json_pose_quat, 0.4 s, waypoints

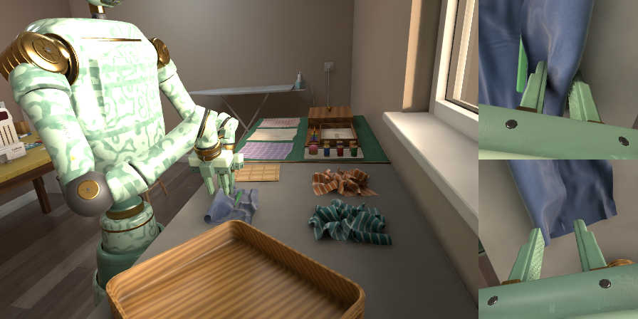R 371 -56 98, 1 26 -97, 100 -3 0, 35. L 341 85 30, -1 -21 -98, -100 2 1, 23. Base. Camera 670 -792 454, -28 90 -33, 96 27 -8
{"right": {"position": [0.371, -0.056, 0.098], "rotation": [0.091, -0.713, -0.689, -0.094], "gripper": 0.035}, "left": {"position": [0.341, 0.085, 0.030], "rotation": [0.076, 0.696, -0.711, 0.070], "gripper": 0.023}, "base": [0.000, 0.000, 0.000]}

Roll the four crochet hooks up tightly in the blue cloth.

{"right": {"position": [0.375, -0.048, 0.075], "rotation": [0.080, -0.711, -0.693, -0.082], "gripper": 0.030}, "left": {"gripper": 0.021}}
